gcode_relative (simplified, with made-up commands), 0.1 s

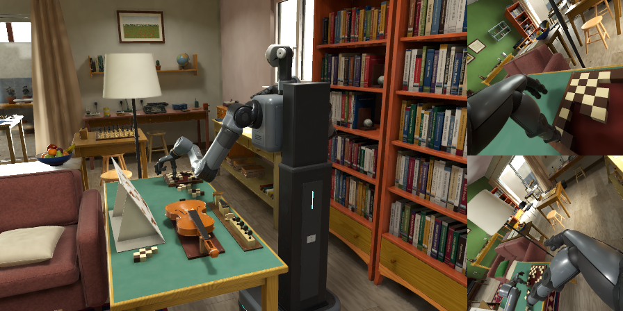R 518 -130 461, -11 94 -32, 95 0 -30, 96, tips 17 -13 122, 29 106 123, 6 107 125, -18 107 121. L 568 433 63, 9 8 -99, -73 -67 -12, 81, tips 17 2 124, 28 -95 125, 6 -95 125, -13 -40 67. Camera -1361 962 661, 87 -43 -25, -45 -89 -2

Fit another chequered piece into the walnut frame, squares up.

T1 G91 G1 X0.0 Y-0.1 Z0.0
T2 G91 G1 X-7.8 Y-3.0 Z0.7 A-0.3 B0.1 C-8.7 S80.6
